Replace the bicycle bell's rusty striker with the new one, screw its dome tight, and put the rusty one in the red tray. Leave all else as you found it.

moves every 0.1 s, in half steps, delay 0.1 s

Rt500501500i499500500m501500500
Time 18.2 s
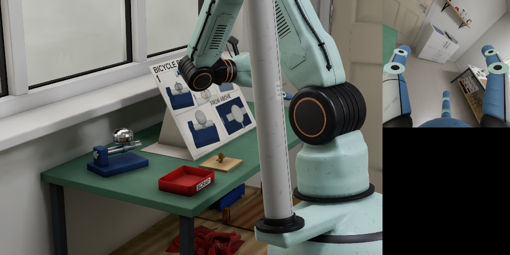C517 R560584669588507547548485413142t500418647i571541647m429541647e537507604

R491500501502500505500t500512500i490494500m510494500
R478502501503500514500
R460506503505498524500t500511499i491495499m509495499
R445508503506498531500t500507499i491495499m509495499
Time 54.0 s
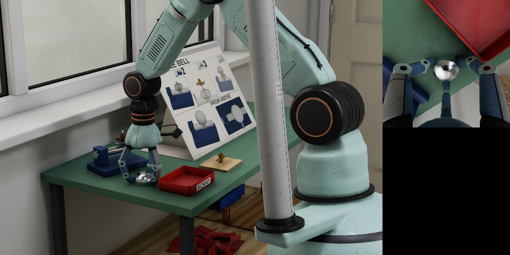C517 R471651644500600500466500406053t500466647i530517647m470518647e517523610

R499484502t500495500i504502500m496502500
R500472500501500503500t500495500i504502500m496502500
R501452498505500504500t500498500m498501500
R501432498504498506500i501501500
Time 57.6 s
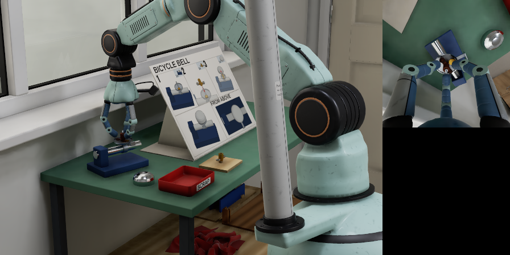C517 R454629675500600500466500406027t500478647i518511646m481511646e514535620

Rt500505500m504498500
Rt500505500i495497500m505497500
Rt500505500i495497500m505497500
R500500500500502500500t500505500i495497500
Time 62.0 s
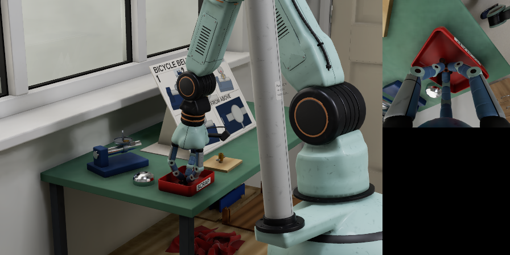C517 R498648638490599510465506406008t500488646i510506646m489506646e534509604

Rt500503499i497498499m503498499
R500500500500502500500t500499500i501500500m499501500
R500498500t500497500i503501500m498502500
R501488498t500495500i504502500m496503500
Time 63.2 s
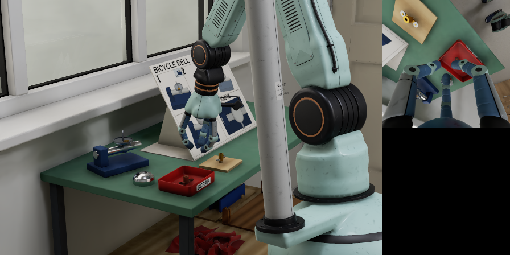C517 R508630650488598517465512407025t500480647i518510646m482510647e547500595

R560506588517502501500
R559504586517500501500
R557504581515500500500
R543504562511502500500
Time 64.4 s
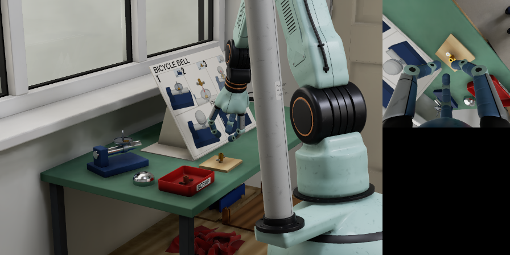C517 R526631676487594532464525410025t500480647i518510646m482510647e550503605

R495510502490488492500
R493514506486482487500
R492518508484480487500
R491520507481478488500
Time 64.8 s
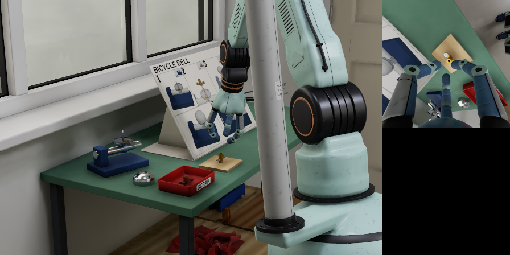C517 R525633676491597522475520405025t500480647i518510646m482510647e549505608

R491520505479478487500
R491522505481478490500
R491528505482478490500
R493532506484482491500
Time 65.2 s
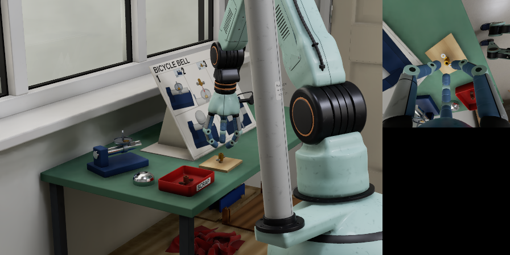C517 R523638677497600507493507401025t500480647i518510646m482510647e545511616

R496532505489488495500
R497526501
R500518500
R500510500500500500500
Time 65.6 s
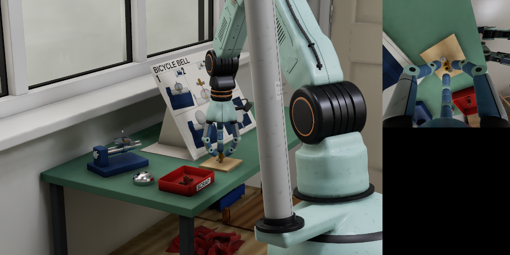C517 R522644677500600500500500400025t500480647i518510646m482510647e543517622

hold
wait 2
R501500498t500505500i496498500m504497500
hold
Rt500505500i496498500m505497500
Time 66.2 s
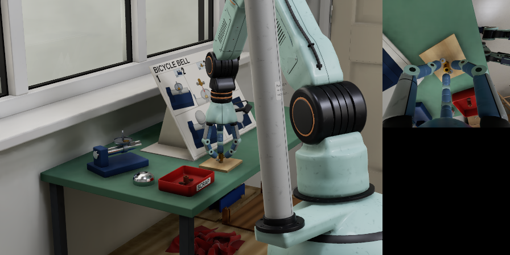C517 R522645677500600500500500400024t500480647i517510647m482510647e542517623

R500500500500502500500t500505500i496498500m505498500
Rt500505500i496498500m505498500
Rt500505500i496498500m505497500
Rt500501500i498499500m501499500
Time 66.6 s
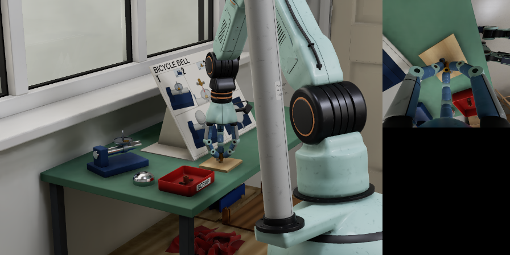C517 R522645677500600500499500400012t500487647i513507647m488507647e542517623

R500500500500502500500t500504498i495497497m505497497
Rt500508495i490494494m510494493
Rt500511494i487493492m513492491
R500494500t500510495i488493493
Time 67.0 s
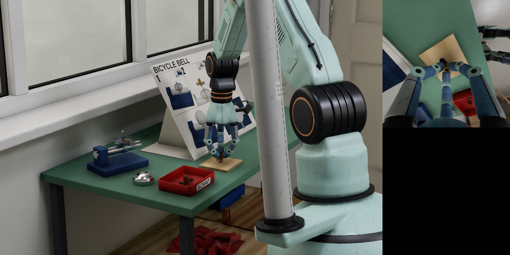C517 R522645677500600500498500400009t500488647i511507647m489507647e542517623

R500484500m512493493
R500468500
R500452500
R500432500
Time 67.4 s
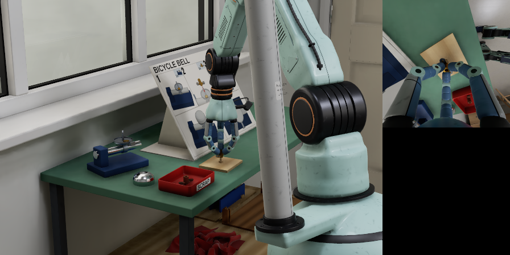C517 R522641677500600500498500400008t500489646i511506646m489506646e543516621

R498416499
R483414499500498500500
R461420499498492499500
R432444497498486499500
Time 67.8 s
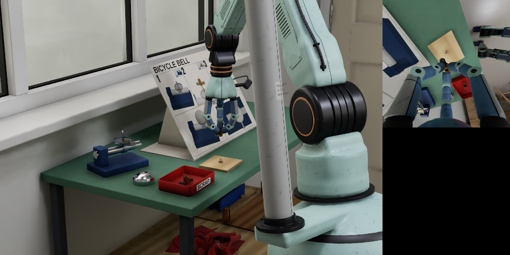C517 R521625677499600501499501400008t500489646i511506646m489506646e546509613

R409470499500484500500
R399490499500482500500
R397498498500480500500
R395498497500480500500
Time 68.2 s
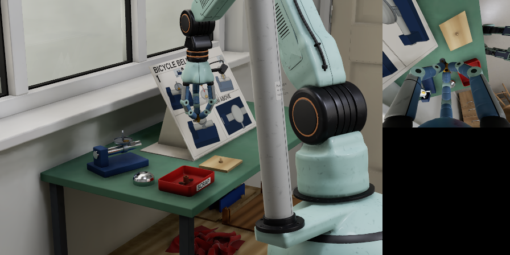C517 R503617677500600500511500401008t500489646i511506646m489506646e541510612

R395498497499482502500
R398500496499482502500
R398500496499480502500
R395500497499480502500
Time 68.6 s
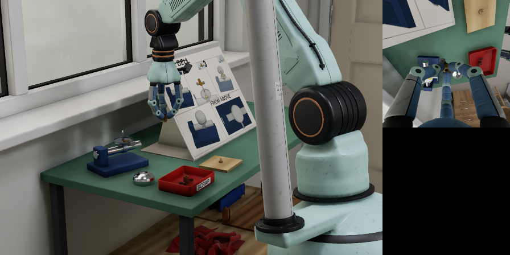C517 R481616676500600500525500403008t500489646i511506646m489506646e530517615

R399502497502482501500
R414510498502484501500
R430518497499486502500
R461518499
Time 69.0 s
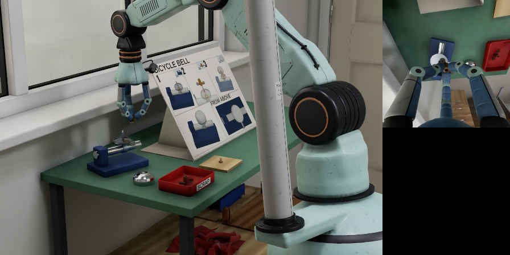C517 R459617676501600500538500408008t500489646i511506646m489506646e518528618

R487514501
R500508500
Ri488494493m511492493
hold
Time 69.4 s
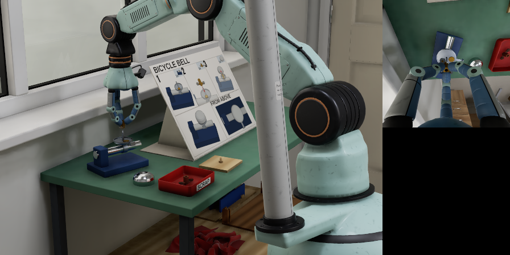C517 R454620675500600500541499409008t500489646i511506646m489506646e515533619

hold
R499502502
R499506502
R499508502
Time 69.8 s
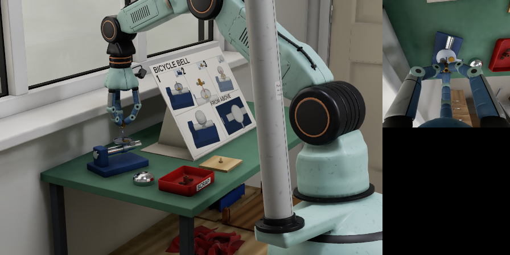C517 R454620676500600500541500409008t500488646i511506646m489506646e515533619

R500506500
R500506500500502500500
R500508500500508500500
R500508500500516500500i489494494
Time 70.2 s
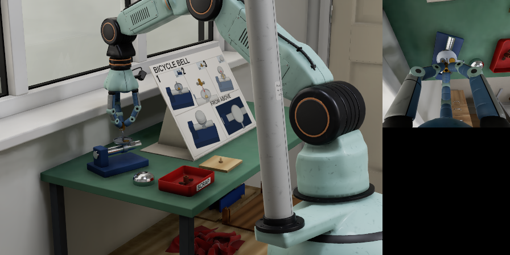C517 R454622676500600500541500409008t500488646i511506646m489506646e515533619

R500508500500526500500
R500506500500532500500
R500504500500534500500
R500504500500536500500
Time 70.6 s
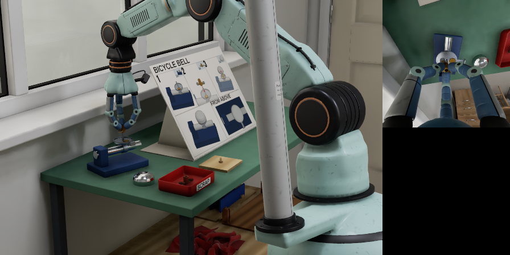C517 R454624676500600500524500403008t500488646i511506646m489506646e514534620

R500504500500538500500
R500502500500538500500
R500500500500536500500
R500502500500534500500
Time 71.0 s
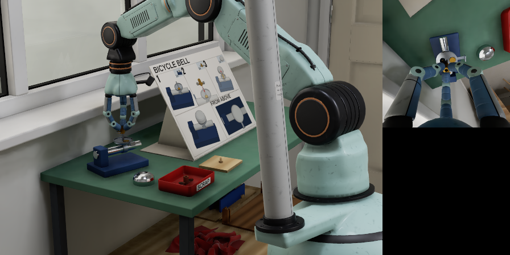C517 R454624676500600500496500400008t500488646i511506646m489506646e514534620

R500502500500534500500
R500502500500530500500
R500502500500524500500
R500500500500514500500
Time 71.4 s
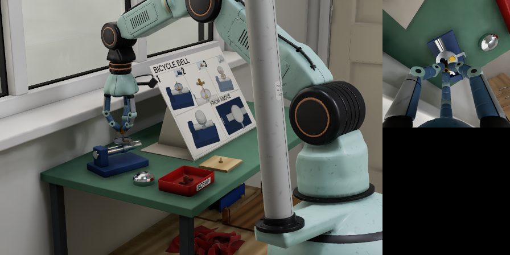C517 R454625676500600500471500404008t500488646i511506646m489506646e514534620

hold
R500500500
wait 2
R500506500
R500512500t500510495i490493495m512494494
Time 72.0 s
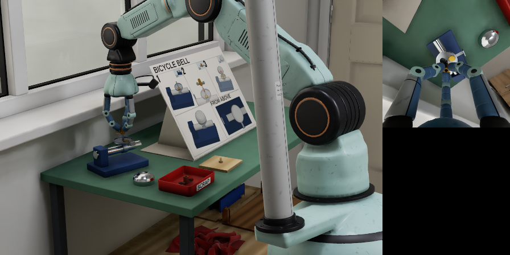C517 R454625676500600500465500406008t500488646i511506646m489506646e514534620

R500518500
R500520500
R500518500
R500514500
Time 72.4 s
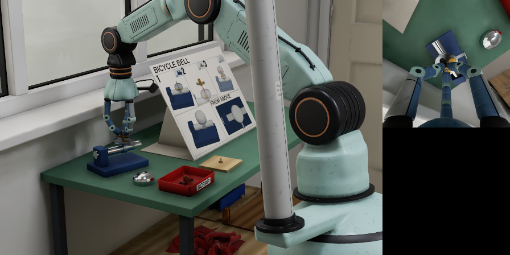C517 R454628676500600500466500406008t500489646i511506646m489507646e514535620

Ri489494493m512492493
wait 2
Rt500505498i494497498m506496497
Rt500499500i500500501m501500500
R500502500500502500500t500498500i502501500m498501500
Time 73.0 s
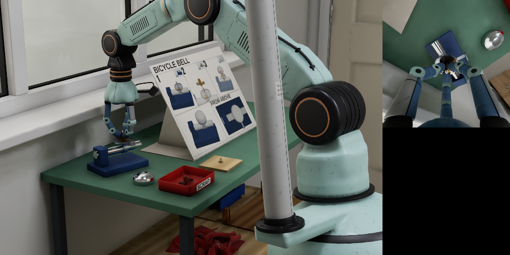C517 R454630676500600500466500406009t500489646i511506646m489507647e513536621

Rt500496500i503502500m496502500
R500492500t500489500i509505500m491505500
R500478500t500479499i519511499m478512499
R500454500t500474500i522513500m476513500
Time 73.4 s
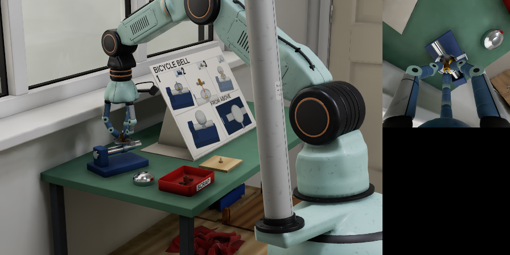C517 R454628676500600500465500406022t500481647i517509647m484510647e514535620

R502440494m483510500
R516448472504508506500m492505500
R532470450508518512500t500497500i503502500m498501500
R544498432510524517500
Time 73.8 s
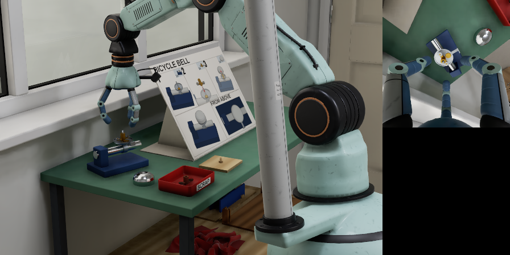C517 R456618672497600502461501408067t500458647i536521647m464521647e517528617

R548524422511526520500
R549534419511526520500
R549536421509526519500
R547536424507526520500
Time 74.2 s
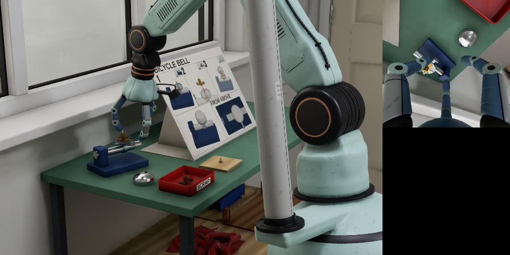C517 R466623656483598513443501418067t500458646i536521647m464521647e529511604

R542532431505524519500
R532522449505516515500
R520514467502510510500
R509508484
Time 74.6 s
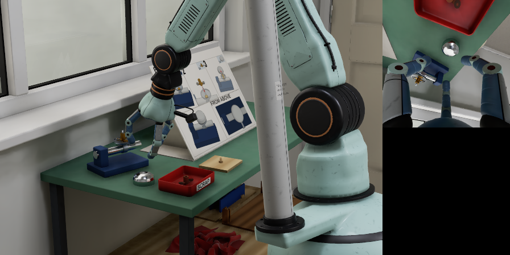C517 R474629643473594521432497427067t500458646i536521647m464521647e536504597

hold
hold
hold
R497504501497500497500t500501500i499499500m501499500
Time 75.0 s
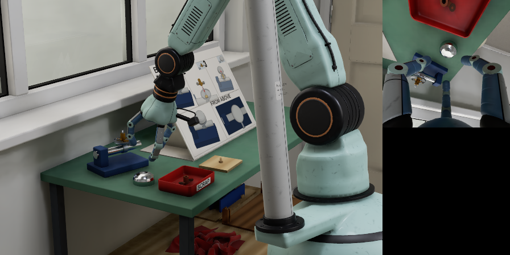C517 R475629642473594521431496428067t500458646i536521647m464521647e537504596

R494512504495500491500i499500500m501500500
R491524507489500485500
R487532510484500480500
R484538513480500476500
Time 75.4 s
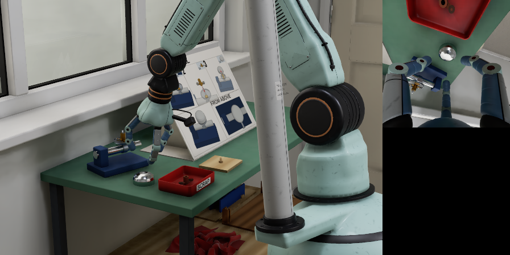C517 R473633642481597515430497428066t500459646i535521647m464521647e534506598

R482542512480500474500
R485550509483500478500
R491552507487500484500
R496546505493500491500
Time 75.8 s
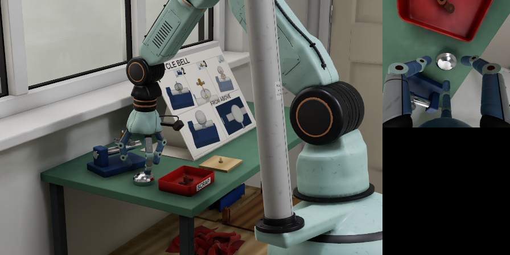C517 R471643644497600502430499429066t500459646i535521647m464521647e522517607

R497538501
R498526499
R500514500
R499506502
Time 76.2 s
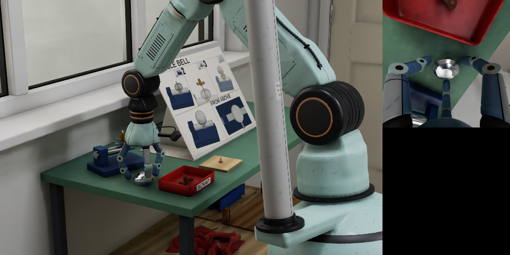C517 R470650645500600500430500429066t500459646i535521647m464521647e517523610

hold
R500500500
hold
Rt500505500i496497500m504497500
hold
R501500498t500505500i496497500m504497500
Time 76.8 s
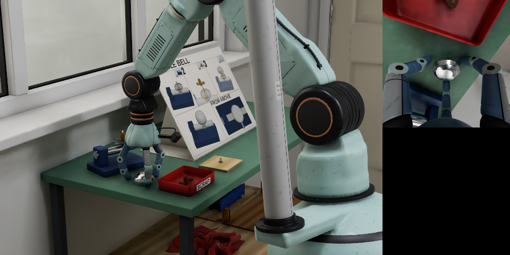C517 R470651645500600500430500429065t500460647i535520647m465521647e517523611

R501500498500502500500t500505500i496497500m504497500
Rt500505500i496498500m504498500
Rt500500501i499500500m505498500
Rt500504499i495497499m505497499
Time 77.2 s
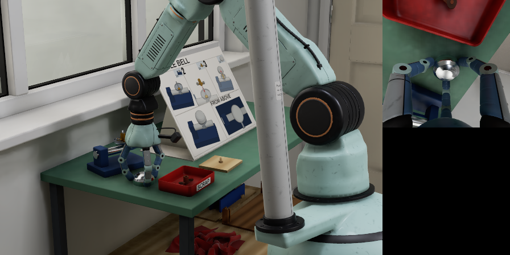C517 R470651644500600500429500429054t500465647i531518647m470518647e517523610

Rt500510497i488493496m512493496
R500498500500502500500t500516494i480488492m518489492
R500486500t500516495i480488492m520489492
R500468500t500515495m519489492
R500442500
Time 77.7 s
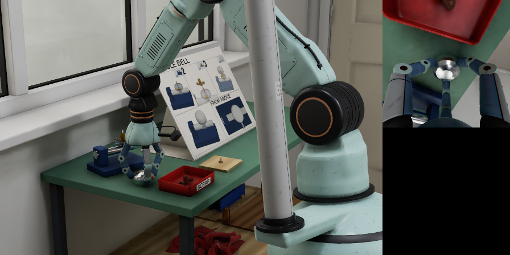C517 R470649644500600500429500430051t500467646i530517646m471517646e518523610

R499418502500498500500i480490492
R498406506500494500500
R495408511500486500500
R490426519500476500500
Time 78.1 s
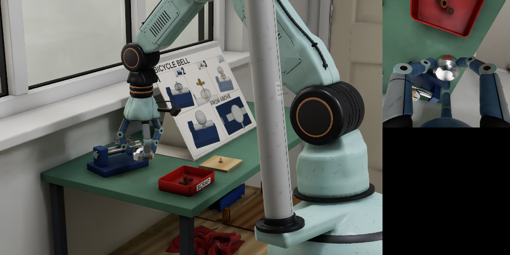C517 R470631645500600500431500427051t500467646i529517646m471517646e524515605

R486448529498466499500
R485468531499462497500
R482480532500462500500
R483486530500464500500
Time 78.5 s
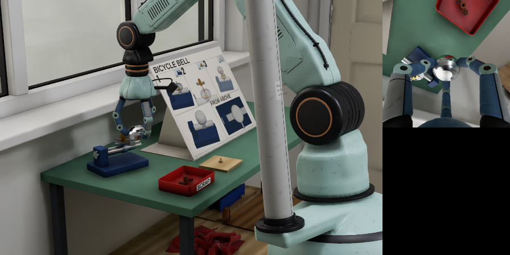C517 R467620651500600500452500412051t500467646i529517646m471517646e526513605

R485490531500462500500
R485494531502462501500
R485498531502462501500
R483498530500462500500
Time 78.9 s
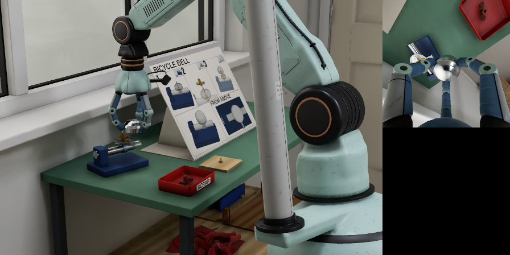C517 R463618658500600500478500402051t500467646i529517646m471517646e524517608

R482498532500462500500
R484498532502464501500
R485498531502464501500
R483498530500462500500
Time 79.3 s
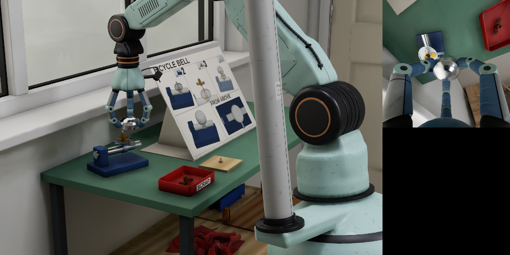C517 R460618665500600500507500400051t500467646i529517646m471517646e521521612

R483500530500462500500
R483498530500462500500
R486500529500464500500
R486508529502466501500
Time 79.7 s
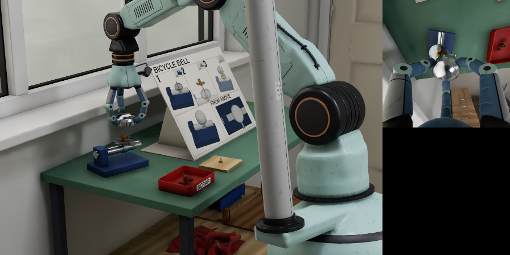C517 R456618671500600499535499406051t500467646i529517646m471517646e518527616

R487518525502468501500
R492520514500480500500
R498516506
R499508502
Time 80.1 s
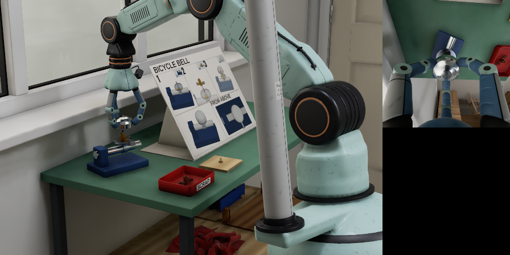C517 R454621675500600500552500414051t500467646i529517646m471517646e515532619

hold
hold
R500506500
R500512500
R500522500
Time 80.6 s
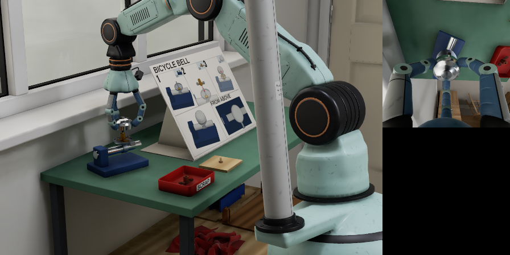C517 R454622675500600500552500414051t500467646i529517646m471517646e515533619

R500530500
R500530500
R500522500
R500512500
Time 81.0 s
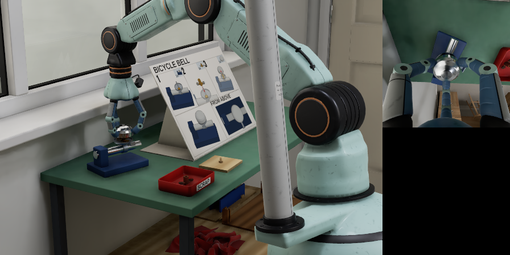C517 R454628675500600500552500414051t500467646i529517646m471517646e514535620

R500506500
hold
hold
R500504500500516500500
